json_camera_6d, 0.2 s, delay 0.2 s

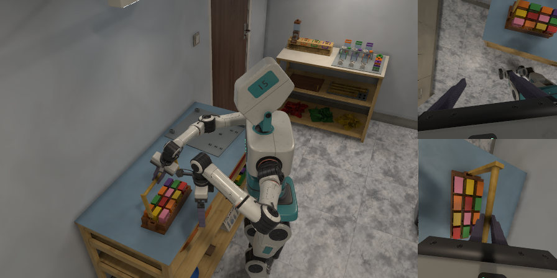R -264 206 1792, -37 62 69, -84 -54 3, 18. L -22 290 1432, 2 79 61, 5 -61 79, 128. Base. Camera 1481, -2 -79 -61
{"right": {"position": [-0.264, 0.206, 1.792], "rotation": [-0.392, 0.574, -0.719, -0.843, -0.538, 0.030], "gripper": 0.018}, "left": {"position": [-0.022, 0.290, 1.432], "rotation": [-0.998, -0.013, 0.056, 0.052, -0.611, 0.790], "gripper": 0.128}, "base": [0.000, 0.000, 0.000]}

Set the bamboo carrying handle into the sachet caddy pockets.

{"right": {"position": [-0.265, 0.210, 1.795], "rotation": [-0.390, 0.573, -0.721, -0.844, -0.536, 0.030], "gripper": 0.010}, "left": {"position": [-0.022, 0.290, 1.432], "rotation": [-0.998, -0.013, 0.056, 0.052, -0.612, 0.789], "gripper": 0.128}, "base": [0.000, 0.000, 0.000]}
